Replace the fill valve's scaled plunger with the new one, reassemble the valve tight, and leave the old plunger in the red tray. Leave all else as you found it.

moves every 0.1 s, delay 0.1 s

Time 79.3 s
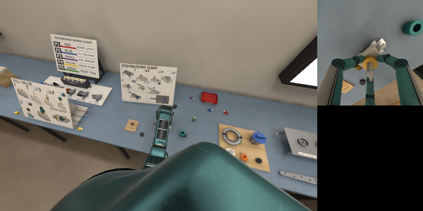C555 R506697354500600496506496400036t500474653i523513653m477513652e496641274 E451554

R500500499500491500500t500507497i492495496m507496497
R500501499500474500500t500521491i478487487m522487488
R500500500500457500500t500532483i466480475m534480476
R500500500500450500500t500534480i464479471m536479472
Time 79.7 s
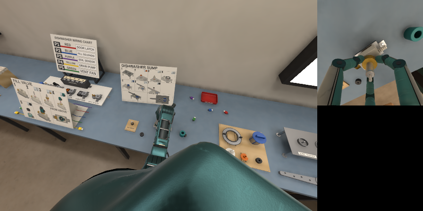C555 R506697354501600496526495404032t500475653i520512652m479512652e497641275 E451554

R500499500500449500500i464479472m535479473
R500499500500448500500t500533481
R500499500499448500500m534480474
R500499500499449500500m534479474
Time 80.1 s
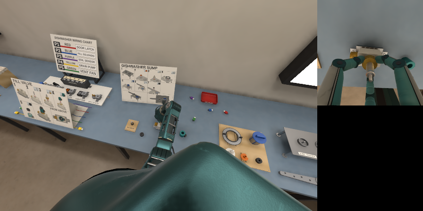C555 R506697354504600498585495448030t500476652i520511652m480511651e501637282 E451554

R500499500500449500500
R500499499500449500500
R500499499500448500500
R500499499500448500500i465478472m534479474
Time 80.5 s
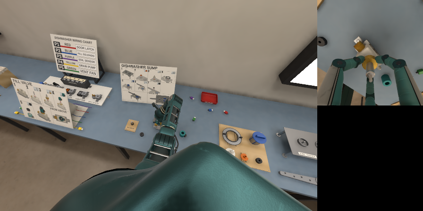C555 R506697354504600501597496523030t500476652i520511652m480511651e504628294 E451554

R500499499500449499500i465478472m534479474
R500499499500449499500i465478472m534479474
R500499499500449499500i465478472m534479474
R500499499500449500500i465478472m534479474
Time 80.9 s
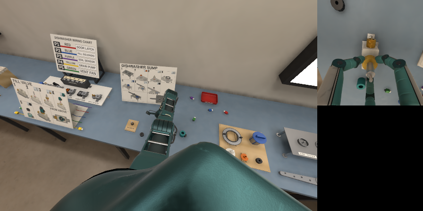C555 R506697354502600504553495584030t500476652i520512652m480511651e502618305 E451554

R500499499500449500500i465477472m534479474
R501499499500448499500i465477472m534479474
R501499499500448499500i465477472m534478474
R501499499501449499500i465477472m534478474
